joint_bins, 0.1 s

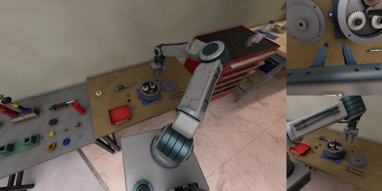R joints 48 62 59 90 -58 62 16, 616 -119 137, 0 1 -100, -18 98 1, 38. Torso joints 597. Base. Head -12 55. Camera -6 134 797, 55 -12 -82, -22 -98 0

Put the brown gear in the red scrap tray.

133 119 133 141 131 126 134 88 128 128 128 128 128 128
